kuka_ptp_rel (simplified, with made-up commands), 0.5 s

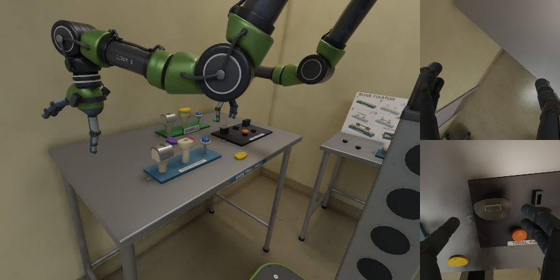R joints 0 16 76 40 -92 91, 563 -154 948, 0 0 -100, 1 -100 0, 87, tips 0 -53 146, 12 52 147, -12 52 147. L joints 29 17 86 0 -109 0, 572 487 1019, 49 27 -83, -73 -39 -56, 126, tips 0 75 145, 12 -74 147, -12 -74 147. Torso joints 808. Base. Camera -66 633 1240, 62 -68 -38, -72 -69 6

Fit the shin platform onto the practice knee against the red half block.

R: PTP_REL {A1 0.02, A2 -0.08, A3 -0.42, A4 -0.05, A5 0.68, A6 -0.26}
R: GRIP(86.7)
R: SET_thumb({thumb_x 0.0, thumb_y 2.1, thumb_z 0.0})
R: SET_index({index_x 0.0, index_y -2.7, index_z 0.0})
R: SET_middle({middle_x 0.0, middle_y -2.2, middle_z 0.0})
